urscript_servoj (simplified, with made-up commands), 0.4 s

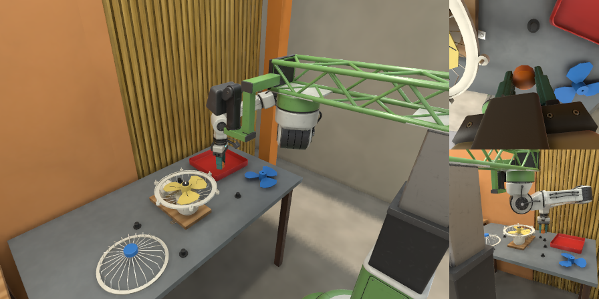R joints 56 95 -108 113 -92 72 -150, 718 -9 177, 0 0 -100, 45 -89 0, 37. Torso joints 441. Base. Camera -91 765 873, 62 -62 -48, -71 -71 -1
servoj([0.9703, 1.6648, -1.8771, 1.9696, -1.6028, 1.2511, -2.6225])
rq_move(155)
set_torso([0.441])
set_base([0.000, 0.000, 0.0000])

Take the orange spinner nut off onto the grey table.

servoj([1.0390, 1.5357, -2.0210, 1.8628, -1.7410, 1.1502, -2.5264])
rq_move(255)
set_base([0.000, 0.000, -0.0004])
